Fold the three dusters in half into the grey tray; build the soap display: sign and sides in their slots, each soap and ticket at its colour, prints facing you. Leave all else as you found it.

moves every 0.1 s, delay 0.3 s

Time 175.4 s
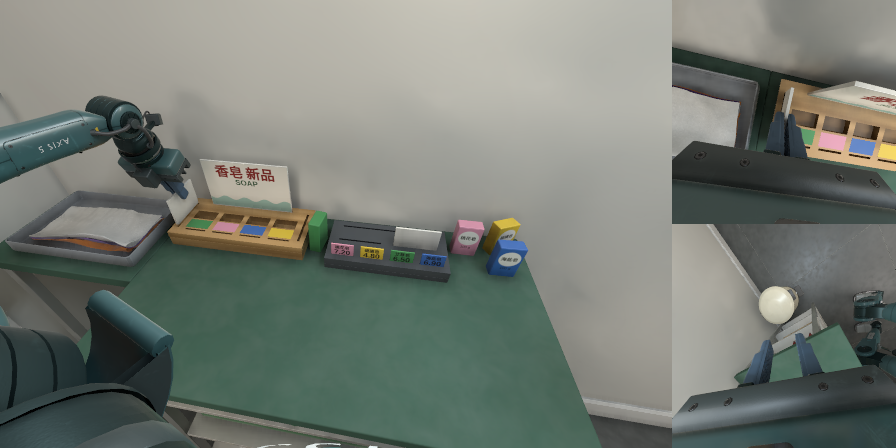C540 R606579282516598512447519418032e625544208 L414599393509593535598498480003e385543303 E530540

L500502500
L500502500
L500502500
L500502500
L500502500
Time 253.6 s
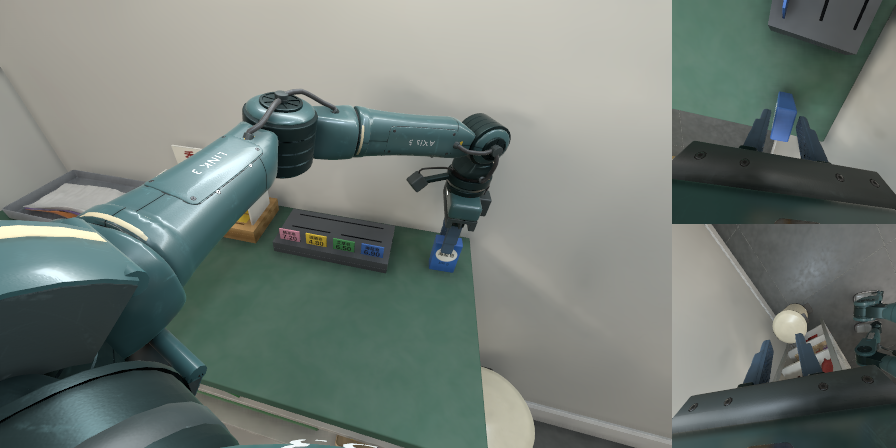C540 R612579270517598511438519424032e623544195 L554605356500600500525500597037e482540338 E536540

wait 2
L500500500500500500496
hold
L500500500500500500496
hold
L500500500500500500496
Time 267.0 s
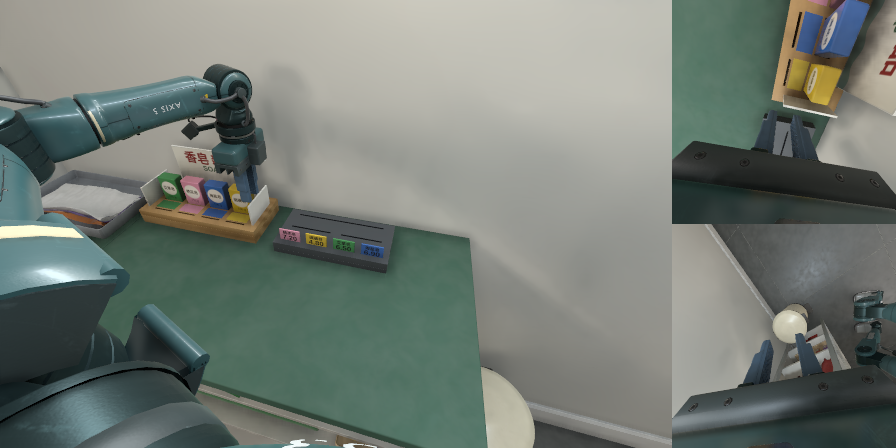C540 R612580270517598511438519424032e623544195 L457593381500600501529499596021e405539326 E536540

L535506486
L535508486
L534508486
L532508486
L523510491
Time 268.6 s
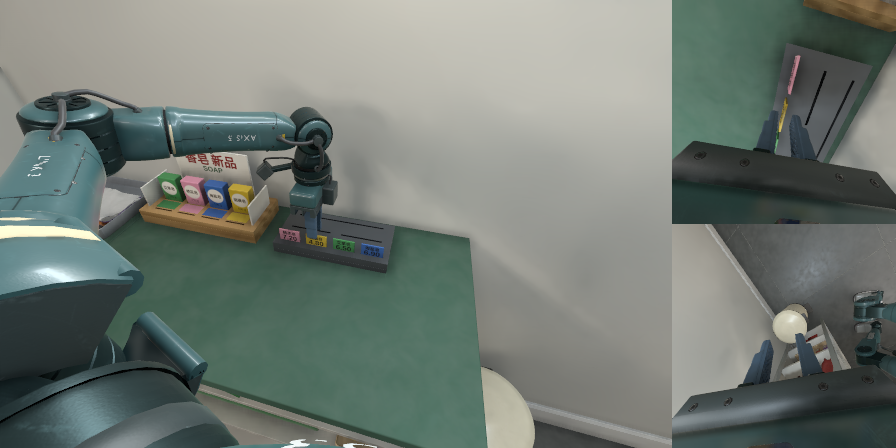C540 R612580270517598511438519424032e623544195 L489606367500600500529500596018e422540336 E536540

L500506500
L500506500
L500506500
L500506500
L500505500
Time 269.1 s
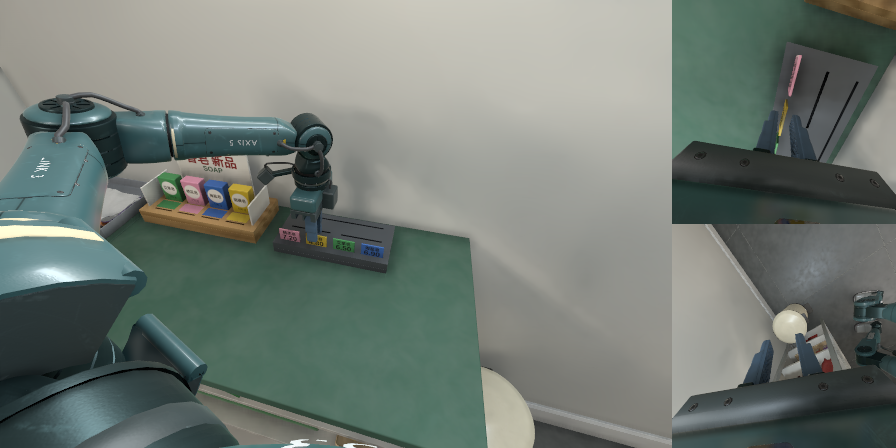C540 R612580270517598511438519424032e623544195 L489609367500600500528500596018e422541336 E536540

L500503500
hold
hold
L500500500500500500496
hold
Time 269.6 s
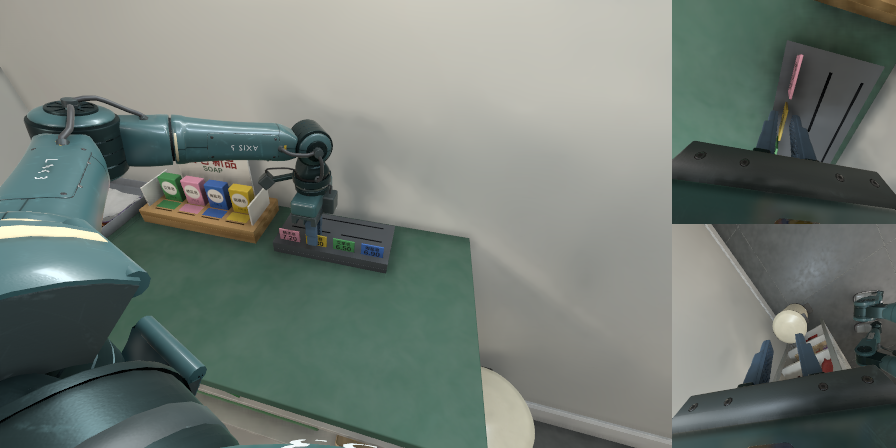C540 R612580270517598511438519424032e623544195 L489611367500600500528500596018e422542336 E536540

L500500500500500500496
hold
L500500500500500500497
hold
L500500500500500500497
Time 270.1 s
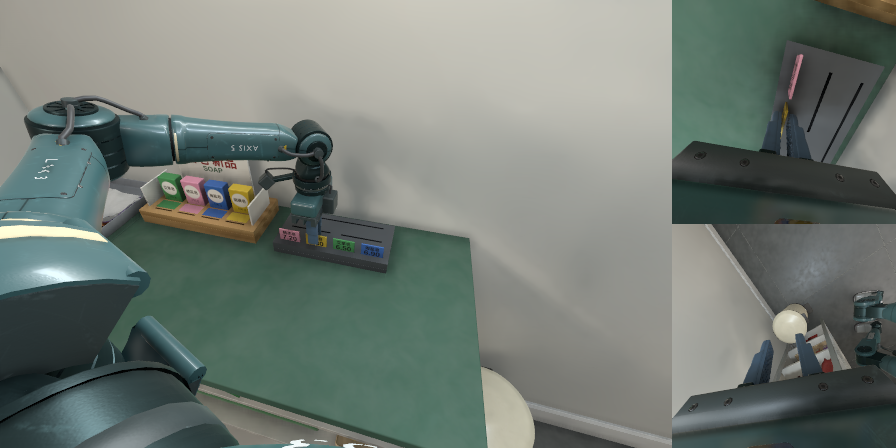C540 R612580270517598511438519424032e623544195 L489611367500600500528500596009e422542336 E536540

hold
hold
L500500500500500500506
hold
hold
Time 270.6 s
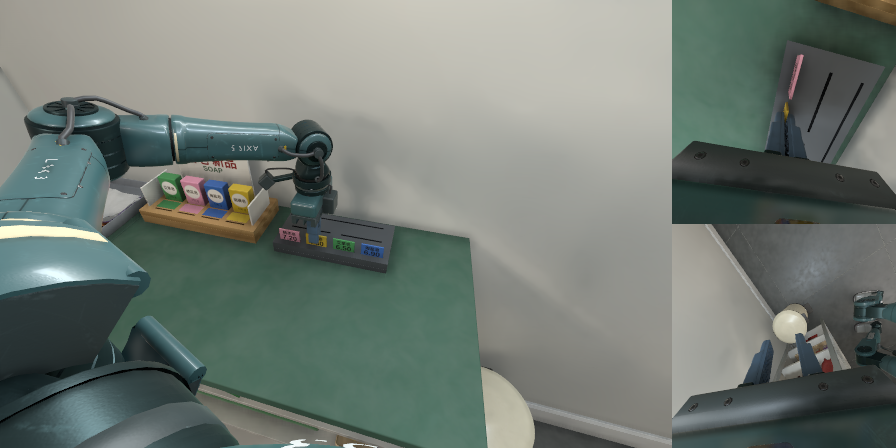C540 R612580270517598511438519424032e623544195 L489611367500600500528500596002e422542336 E536540

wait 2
L500496500
L500492500
L500490500
L500491500
L500491500
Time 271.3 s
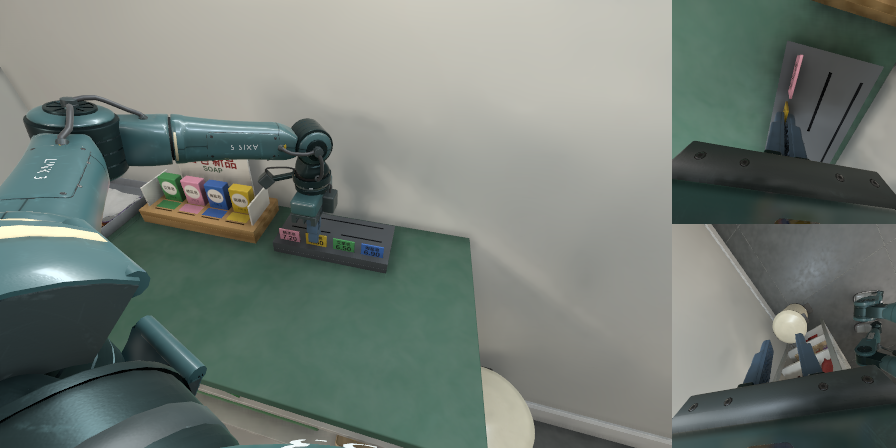C540 R612580270517598511438519424032e623544195 L489610367500600500528500596003e422542336 E536540

L499490500
L497486501
L494482502501500499500
L492479503e491493495
L490481503e491493495
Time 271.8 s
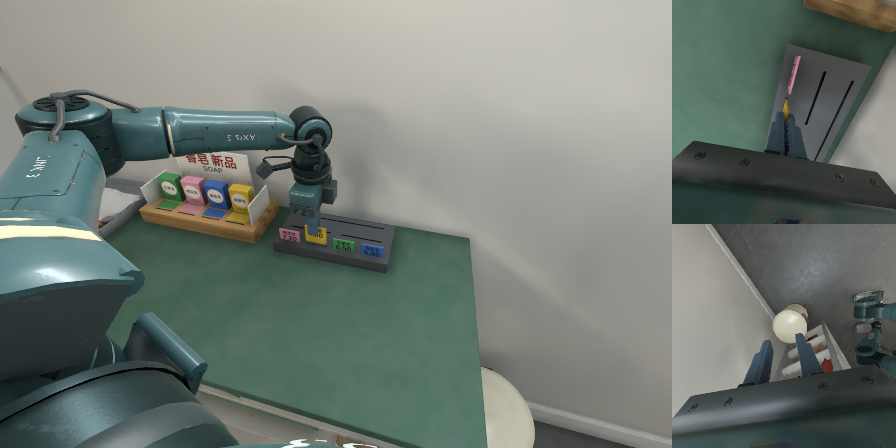C540 R612580270517598511438519424032e623544195 L489605367500600500529500596003e421540336 E536540

L480488506500499500500e485496491
L469496509
L463500510
L462500511
L463501511
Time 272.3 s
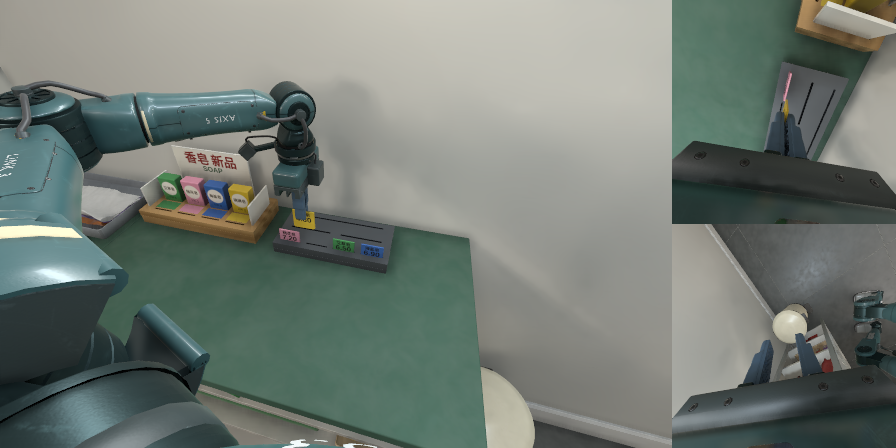C540 R612580270517598511438519424032e623544195 L481596370501600501528498596003e416537333 E536540

L463500510
L463500510
L463500511
L463500511
L464501510
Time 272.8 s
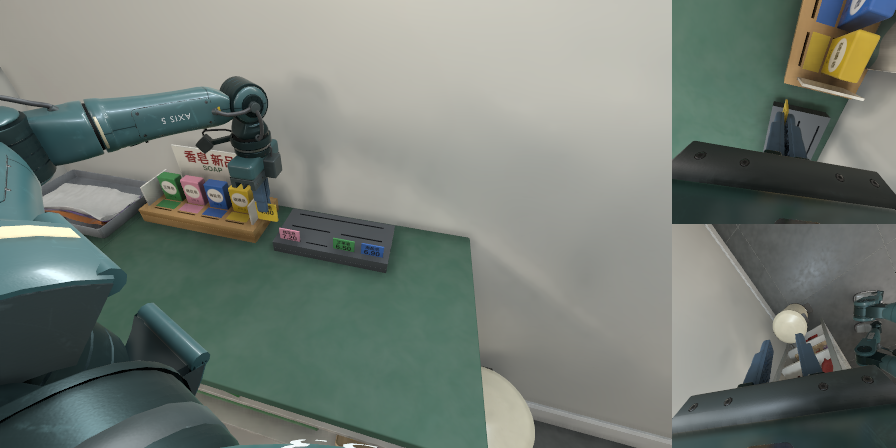C540 R612579270517598511438519424032e623544195 L460596376501600501528498596003e404539325 E536540

L474503509
L485506508
L491508508
L492508508
L494508505
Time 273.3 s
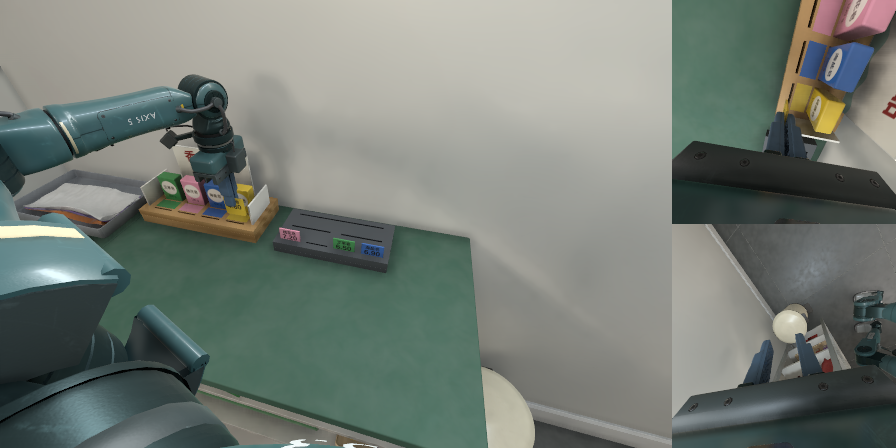C540 R612579270517598511438519424032e623544195 L445597382501600501528498596003e399540321 E536540

L497509503
L499509502
L499508502
L499505501
L500502500
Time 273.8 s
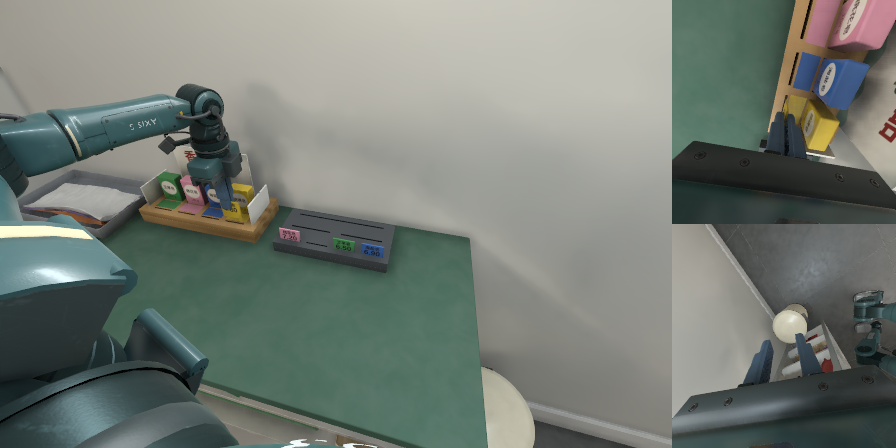C540 R612579270517598511438519424032e623544195 L442601385501600502528498596003e400541321 E536540

hold
hold
L500501500
hold
L500501499
L500501499499501501500
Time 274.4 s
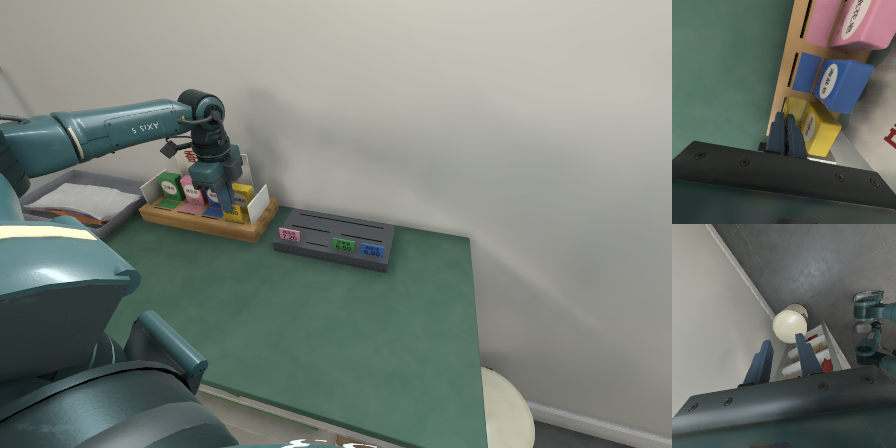C540 R612579270517598511438519424032e623544195 L442603385501600502528498596003e400541322 E536540

L500502500
hold
L500501500
hold
hold
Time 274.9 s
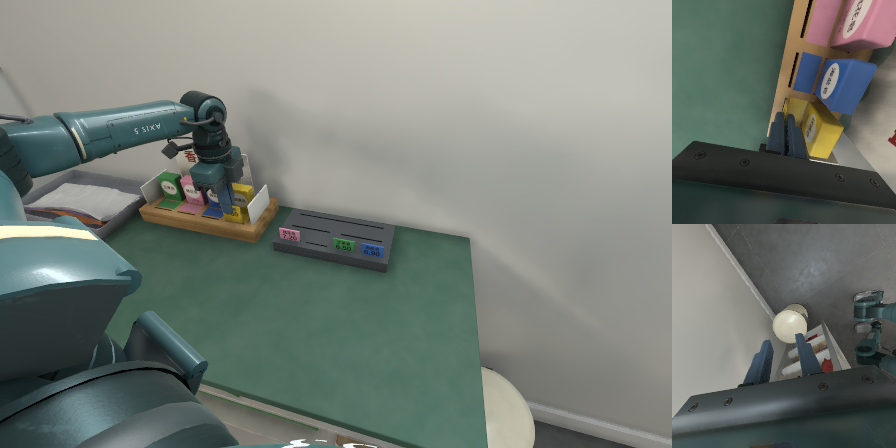C540 R612579270517598511438519424032e623544195 L442604385500600501529499596003e401541322 E536540

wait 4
L500501500500499500500
hold
L500502499
L500502500
L500503500
L500503500
hold
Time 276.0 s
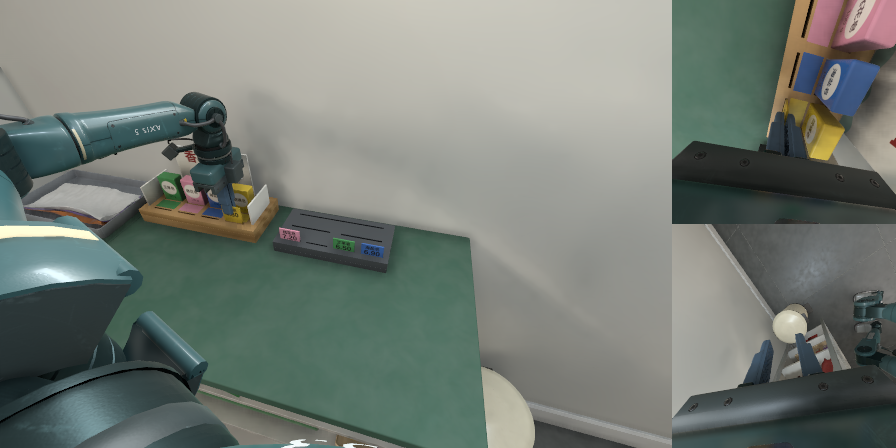C540 R612579270517598511438519424032e623544195 L442605385500600501528499596003e401541322 E536540

L500502500
L500502500
L500503500
L500503500
hold
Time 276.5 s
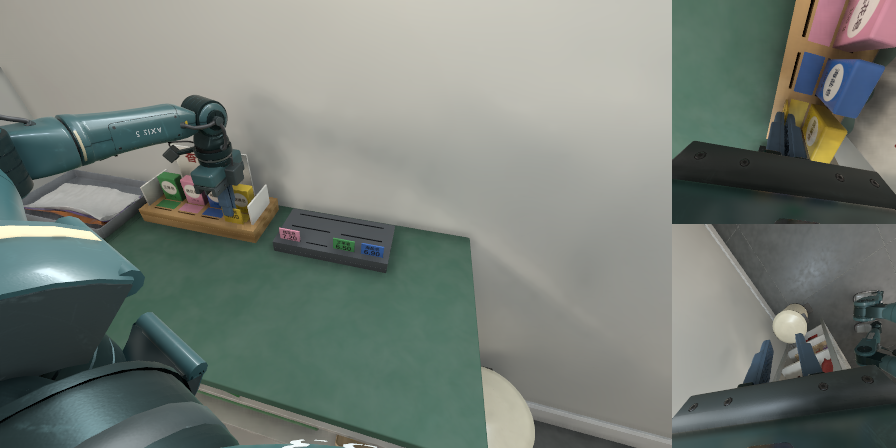C540 R612579270517598511438519424032e623544195 L442606385500600501528499596003e401541322 E536540

L500502500
L500503500
hold
L500502500
L500502500
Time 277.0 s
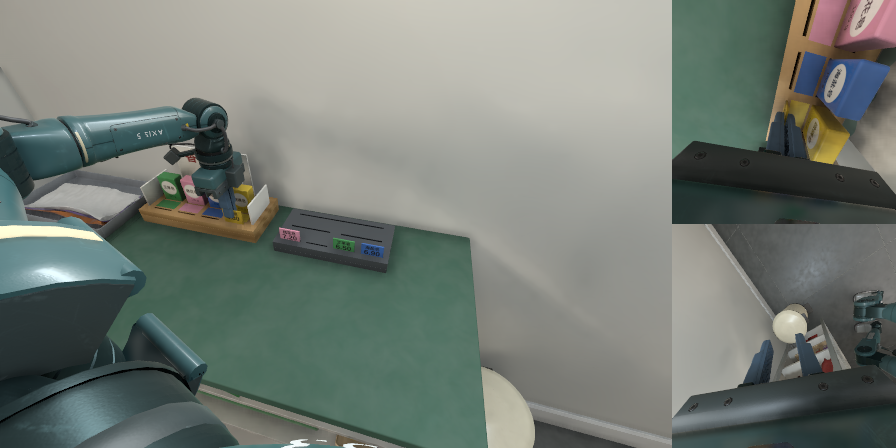C540 R612579270517598511438519424032e623544195 L442607385500600501528499596003e401542322 E536540

L500503500
L500502500
L500500500
hold
hold
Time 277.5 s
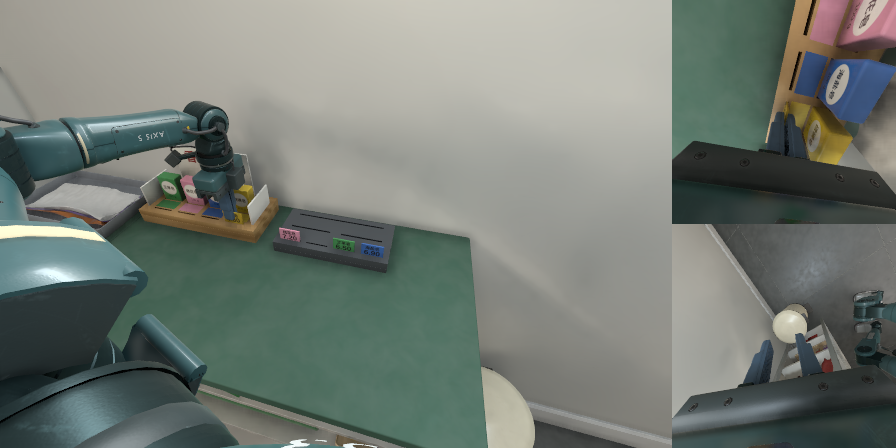C540 R612579270517598511438519424032e623544195 L442608385500600501528499596003e401542322 E536540

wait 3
L500500500500500500510
L500500500500500500507
hold
hold
L500500500500500500507
hold
hold
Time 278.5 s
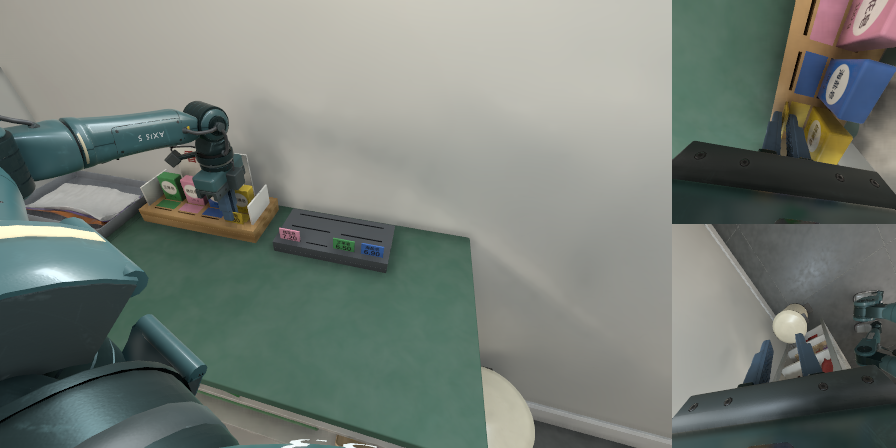C540 R612579270517598511438519424032e623544195 L442608385500600501528499596009e401542322 E536540

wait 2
L500497500
L500492500
L500488500500500500503
L500487500
L500490500
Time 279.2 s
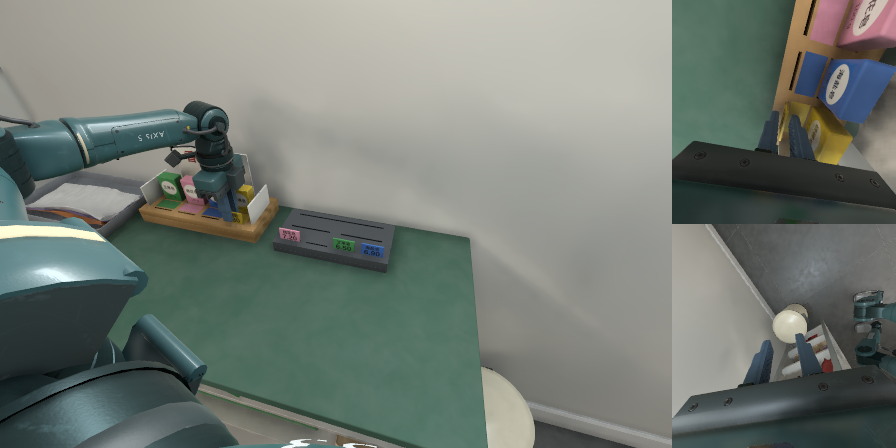C540 R612579270517598511438519424032e623544195 L442607385500600501528499596016e401542322 E536540

hold
hold
hold
hold
L503487496
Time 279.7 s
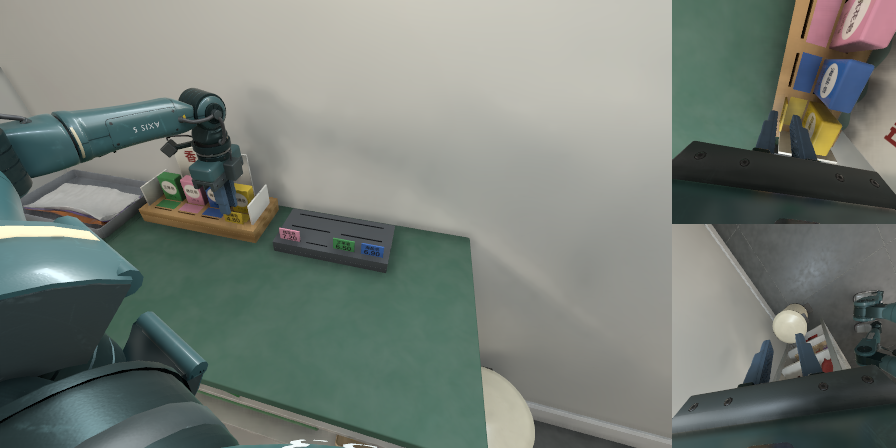C540 R612579270517598511438519424032e623544195 L442603385500600501528499596019e400541322 E536540

L507477492
L514481489
L519493488
L521499487499501500500
L523500487
L530501488
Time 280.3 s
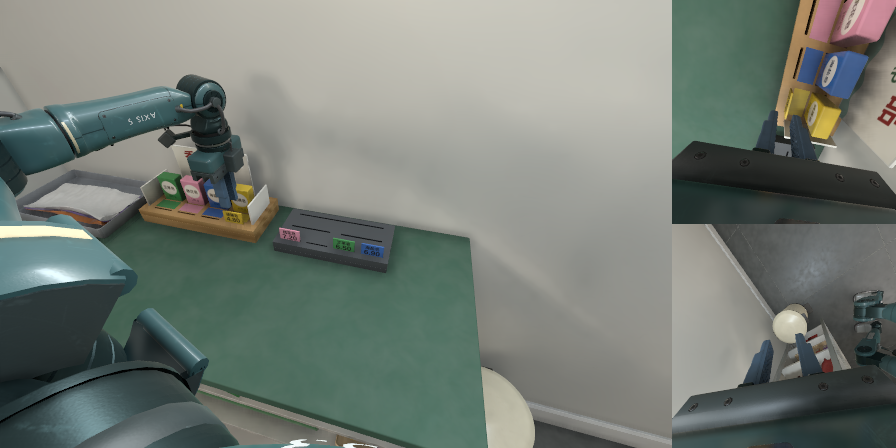C540 R612579270517598511438519424032e623544195 L445596382500600501528499596019e400541321 E536540

L538502489
L542503490
L542503490
L542502490e522497516
L542502490e524495516
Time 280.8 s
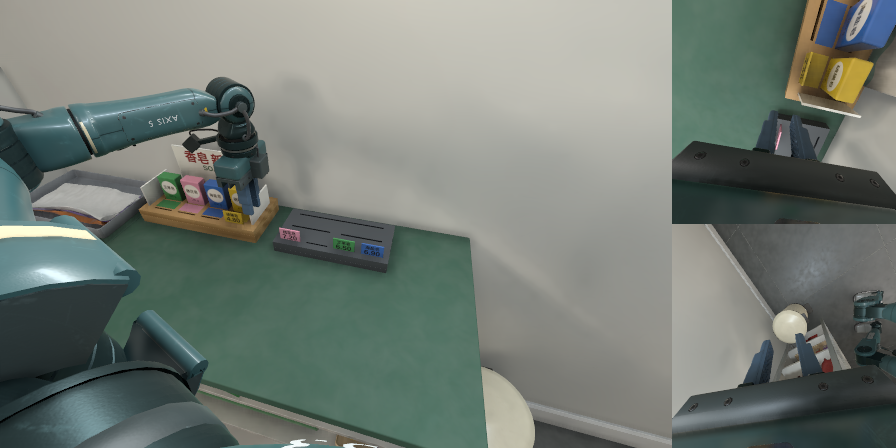C540 R612579270517598511438519424032e623544195 L462597374500600500528500596019e406540326 E536540

L542502490
L542502490
L542502490
L541502490
L541503490
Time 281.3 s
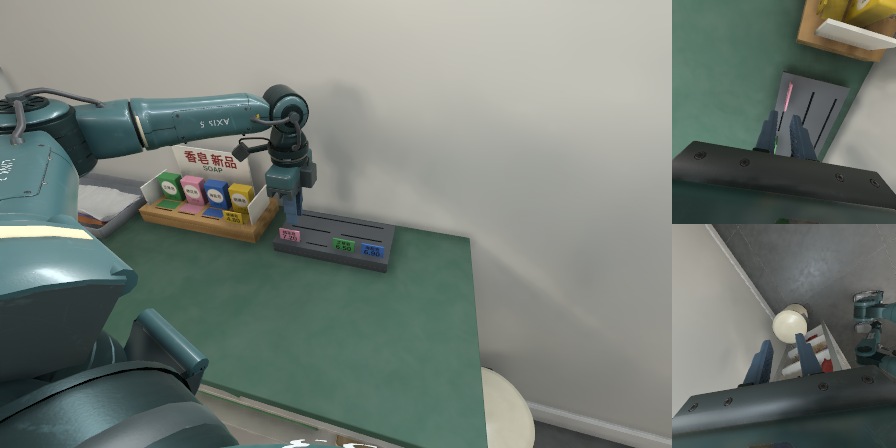C540 R612579270517598511438519424032e623544195 L482598369500600500529500596019e416539333 E536540

L542503490
L542502490
L539503490
L527507493501500500500
L514512497e512502502
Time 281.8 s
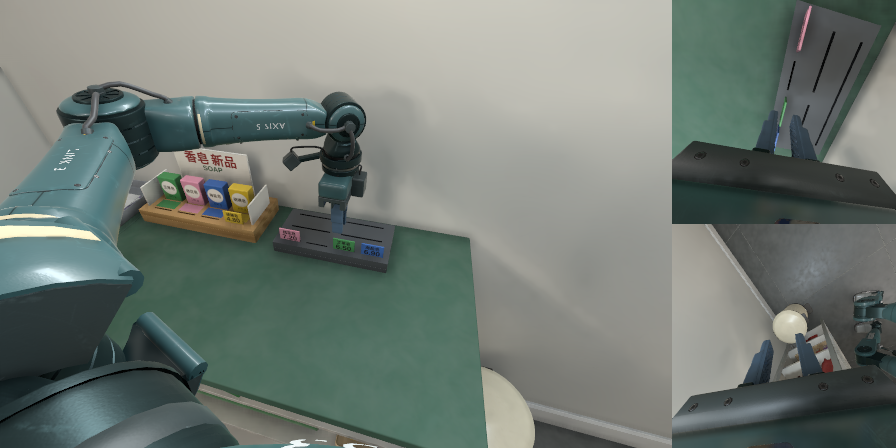C540 R612579270518598511438519424032e623544195 L504599363500600499528501596019e433539340 E536540

L507514499e507501501
L506512498
L504508498
hold
hold
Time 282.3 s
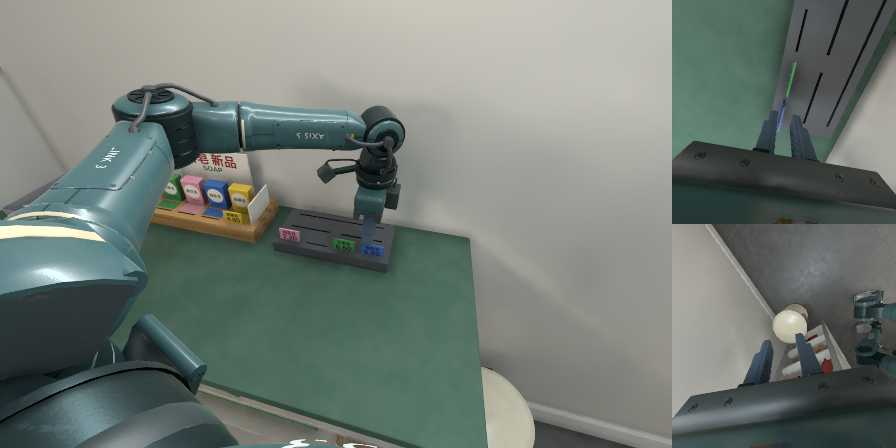C540 R612579270518598511438519424032e623544195 L516604359500600500528500596019e444540343 E536540

hold
L500501500
L500503500
L500505500
L500506500
L500506500
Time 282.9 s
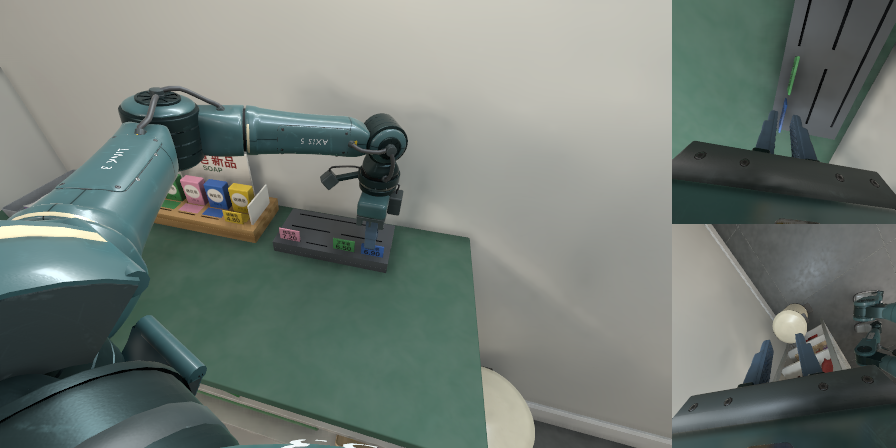C540 R612579270517598511438519424032e623544195 L517606359500600500528500596019e445541343 E536540

L499506500
L500506500
L500506500500500499500
L500505500
hold
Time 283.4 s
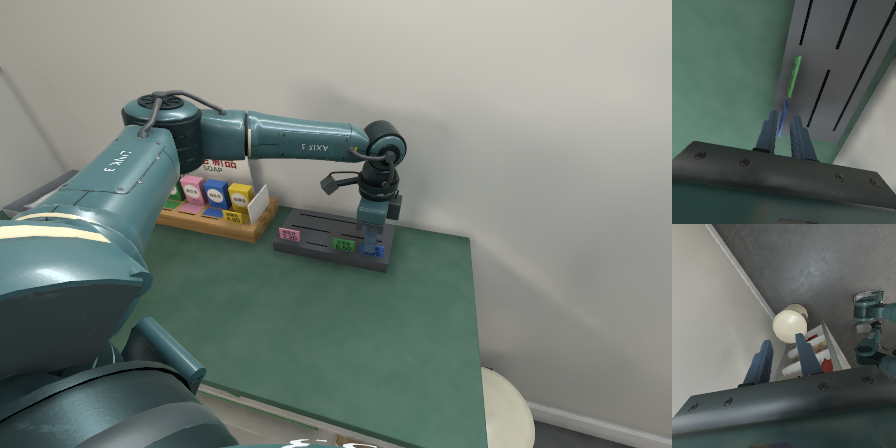C540 R612579270517598511438519424032e623544195 L517609359500600500528500596019e445543343 E536540

hold
hold
L500500500500500500496
hold
L500500500500500500496
hold
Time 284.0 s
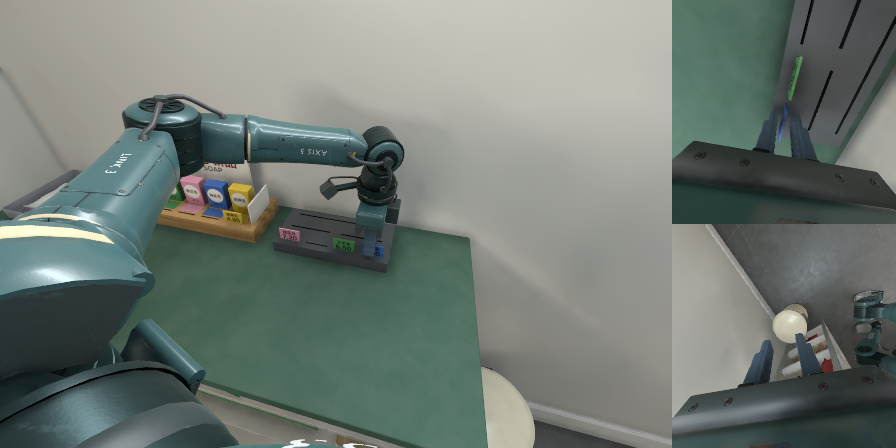C540 R612579270517598511438519424032e623544195 L517611359501600500528500596019e445543343 E536540

L500500500500500500497
hold
L500500500500500500497
hold
hold
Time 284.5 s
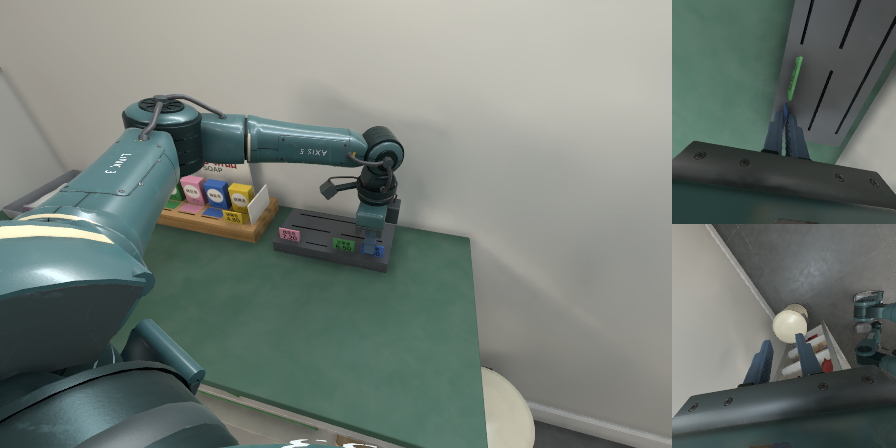C540 R612579270517598511438519424032e623544195 L517611359501600500528500596005e445543343 E536540

hold
hold
L500500500500500500506
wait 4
L500496500
L500492500
L500490500
L500491500
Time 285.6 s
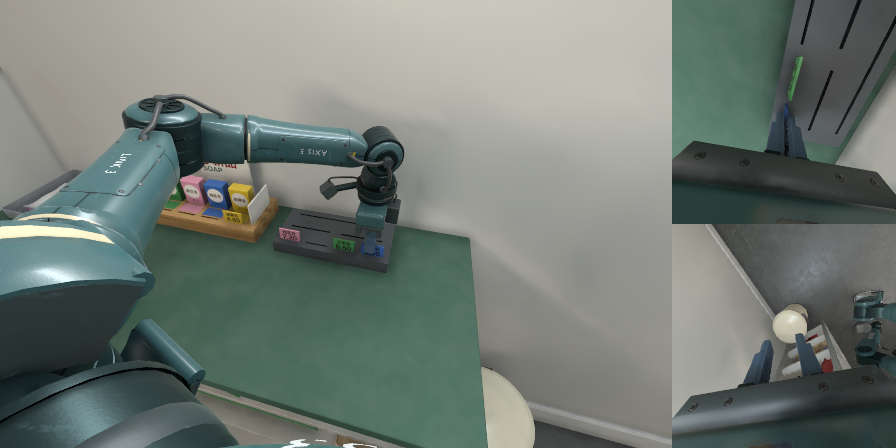C540 R612579270517598511438519424032e623544195 L517611359501600500528500596003e445543343 E536540

L500491500
L500490500
L497485501
L493481503
L492479504501499500500
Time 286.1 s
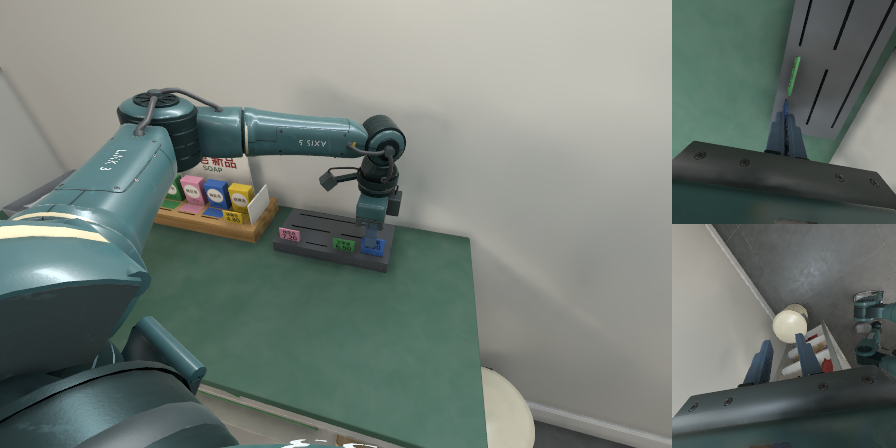C540 R612579270517598511438519424032e623544195 L517606359501600500528500596003e444541343 E536540

L490481504
L479488506
L467496509
L461500511500500499500
L461501511
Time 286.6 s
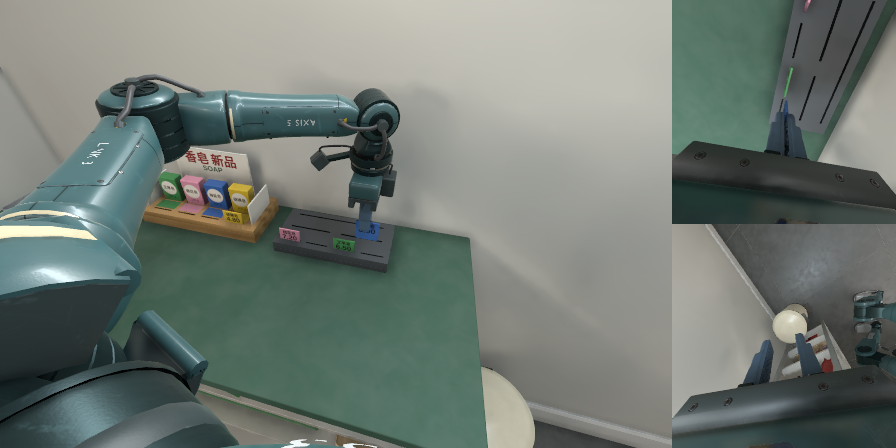C540 R612579270517598511438519424032e623544195 L511596361501600501528499596003e438538342 E536540

L461501510
L460500510
L461500510
L461501511
L461501511
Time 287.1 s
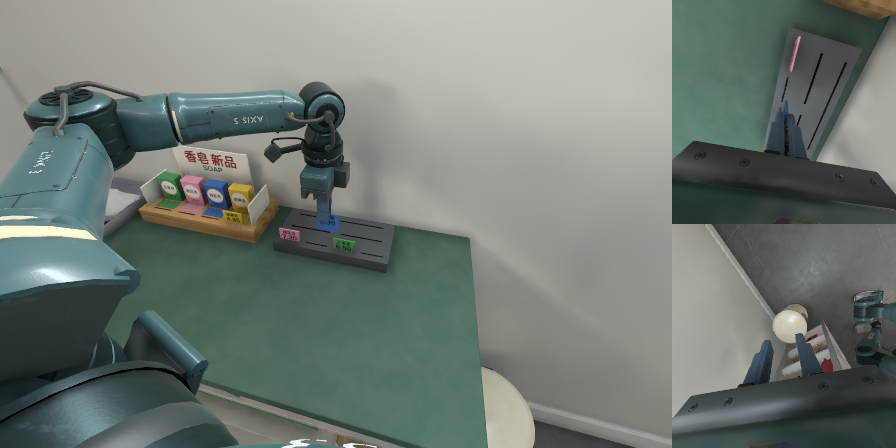C540 R612579270517598511438519424032e623544195 L493596367502600501528498596003e424539337 E536540

L461500511
L461499510
L461500510
L461500510
L461500511499500501500
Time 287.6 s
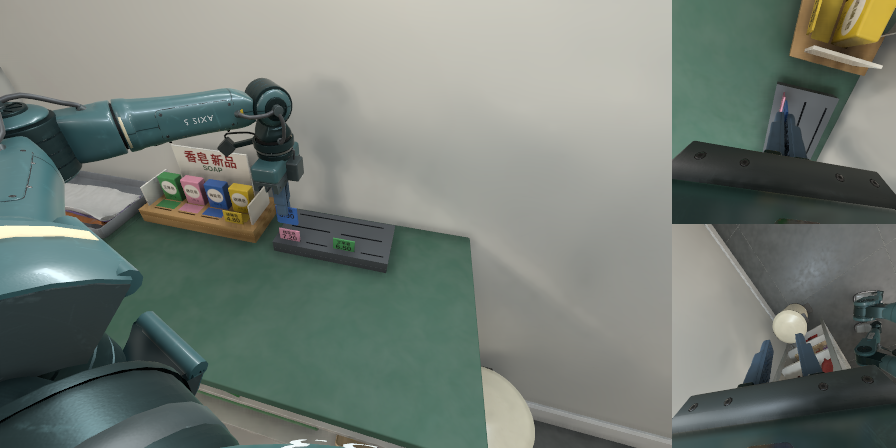C540 R612579270517598511438519424032e623544195 L472596373502600502528498596003e410540330 E536540

L461500511
L461500511
L461500510
L461500510
L461501511
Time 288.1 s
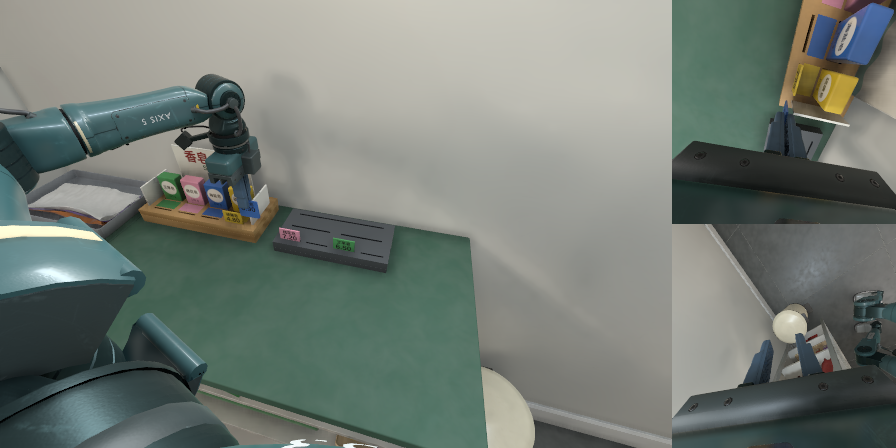C540 R612579270517598511438519424032e623544195 L451596379501600501528499596003e402541323 E536540

L463501511
L473503509
L484506508
L490508508
L492508508
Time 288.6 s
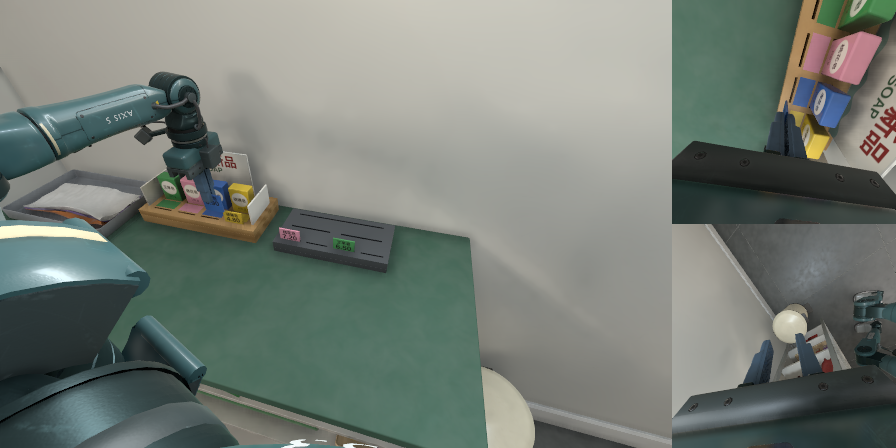C540 R612579270517598511438519424032e623544195 L431596385501600501528499596003e397541318 E536540

L495508506
L497509503
L498509501
L499508501
L500505501
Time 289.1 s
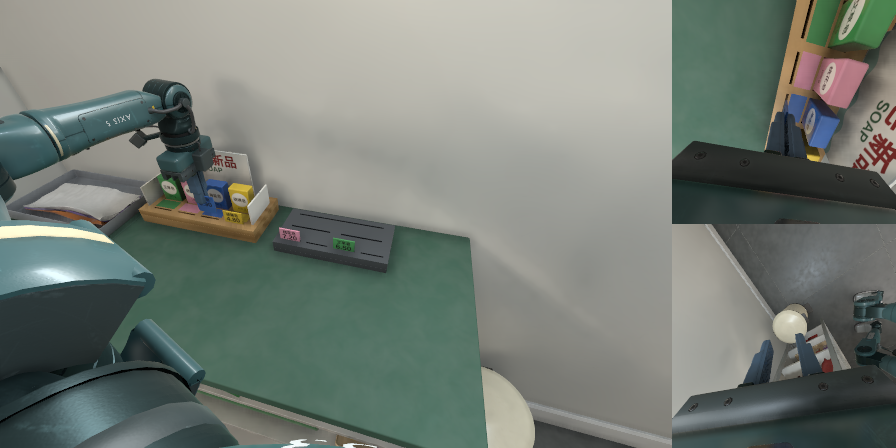C540 R612579270517598511438519424032e623544195 L426601389501600501528499596003e398542319 E536540

hold
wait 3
L500500501
hold
L500501500
L499501500
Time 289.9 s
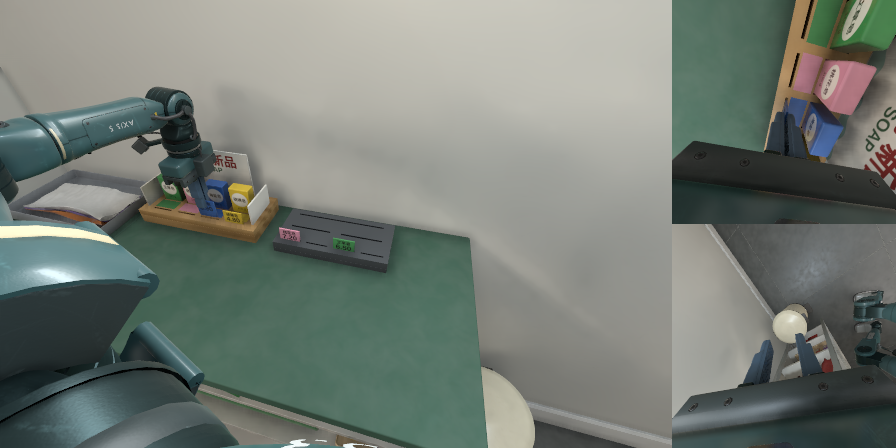C540 R612579270517598511438519424032e623544195 L426603389501600501528499596003e398542319 E536540

hold
hold
hold
hold
hold
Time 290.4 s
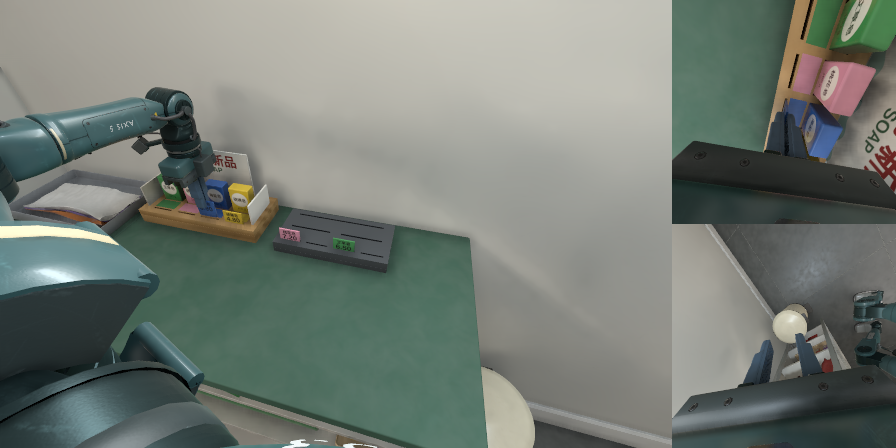C540 R612579270517598511438519424032e623544195 L426604390501600501528499596003e398542319 E536540

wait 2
L500501500
hold
L500502500
L500502500
L500503500
hold
L500502500
L500502500
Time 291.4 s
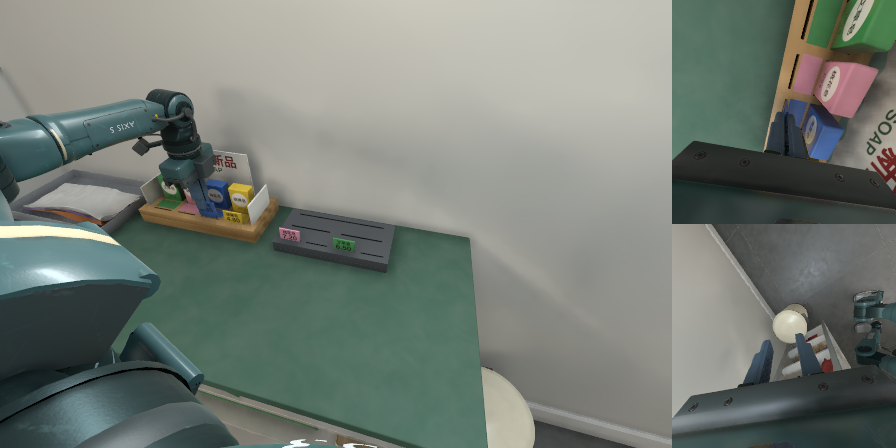C540 R612579270517598511438519424032e623544195 L426604390501600501528499596003e398542319 E536540

L500503500
hold
L500502500
L501502500
L500502500
